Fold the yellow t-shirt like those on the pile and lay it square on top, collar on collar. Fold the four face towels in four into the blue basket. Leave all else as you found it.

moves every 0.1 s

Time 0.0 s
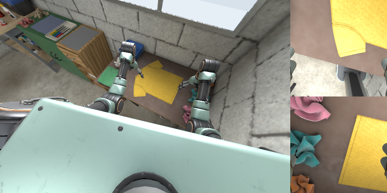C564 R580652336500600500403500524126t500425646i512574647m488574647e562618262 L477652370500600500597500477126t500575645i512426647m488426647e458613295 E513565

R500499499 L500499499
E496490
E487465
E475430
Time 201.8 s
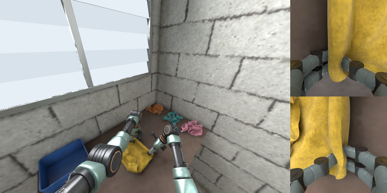C527 R508658348448585495560540569004t500491642i512513645m488512645e542624273 L481660374494600494429491430005t500510641i512488644m488488644e463590302 E500528

R500501499t500519490i500482492m500483492 Lt500478488i500519491m500519491
R499501500t500522487i500479490m500479490 Lm500520491
R499502500i500478490 Li500520491
Rt500522487 L500503498
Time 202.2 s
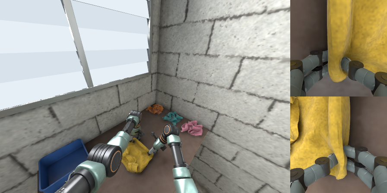C527 R508658349448585496560540569003t500492642i512512646m488512645e542624273 L481660374494600494429491430004t500510642i512489645m488488645e463590302 E500528

R500502499m500479490
Ri500478489 Lt500478488
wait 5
R499499499 L499501498
R499496499e500495500 L499498498e499496500
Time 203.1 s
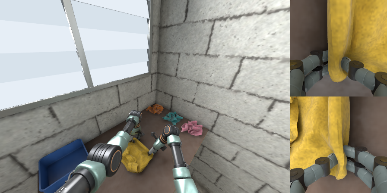C527 R508658349448585496560540569003t500492642i512512646m488512645e542624273 L481659375494600494429491430004t500510642i512489645m488488645e463590302 E500528

R499490499e500489500 L499493498m500520491e499490500
R500484499e501483500 L500486498t500477487e499483501
R500479498e501480501 L500479497e500479500
R500474498e501477502 L500473497e500478500
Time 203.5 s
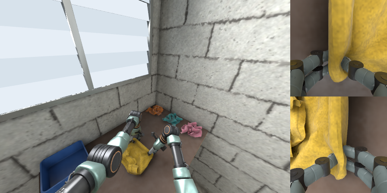C527 R508658348448585495560540569003t500492642i512512646m488512645e542624273 L481660374494600493429491430004t500510642i512489645m488488645e463590301 E500528

R500472499e500476502 L499471497i500520491e500478500
R500473499e501476503 L499472498e500476501
R500476499e501477502 L499476498e499475502
R500479499e501478502 L499479498i500520490e499475502
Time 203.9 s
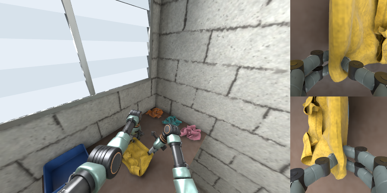C527 R508657348448585495560540569003t500492642i512512646m488512645e542623273 L481659374494600494429491430004t500510642i512489645m488488645e463590301 E500528

R500478499e501478502 L499478498e499475502
R500479499e501478502 L500479498e499475502
R500478499e501478502 L500478497e500477501
R500478499e501478502 L500478497e499476501
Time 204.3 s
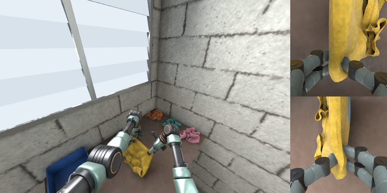C527 R508657348448585495560540569003t500492642i512512646m488512645e542624273 L481659374494600494429491430004t500510642i512489645m488488645e463591301 E500528

R500479499e501478501 L499478497e499475502
R500479498e501478501 L499478497e499475502
R500478499e501477502 L499477498e499475502
R500476499e501477502 L499476498e499475502
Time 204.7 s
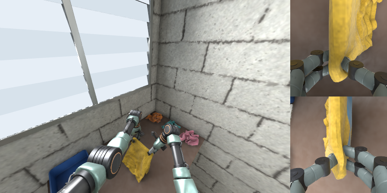C527 R508657348448585495560540569003t500492642i512512646m488512645e542624273 L481659374494600494429491430004t500510642i512489645m488488645e463591301 E500528

R500477499e501478502 L499477497e499476502
R500477499e501477502 L499477497e499475502
R499478498e501477502 L500478497e499474502
R500478498e501477502 L500477498e499473502
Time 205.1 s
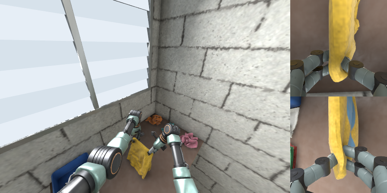C527 R508657348448585495560540569003t500492642i512512646m488512645e542624273 L481659374494600494429491430004t500510642i512489645m488488645e463591301 E500528

R500479498e501478502 L500478498e499474502
R500479499e501478502 L499478497e499476502
R500479499e501478502 L499478497e499475502
R500481499e501478502 L499480497e499474503
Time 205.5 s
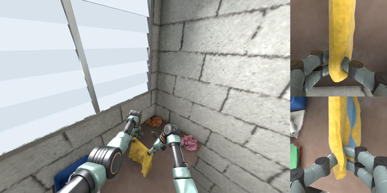C527 R508657348448585495560540569003t500492642i512512646m488512645e542624273 L481659374494600494429491430004t500510642i512489645m488488645e463591301 E500528

R500486499e502480501 L499486497e499474504
R500491499e501488501 L499491497e499482503
hold
hold
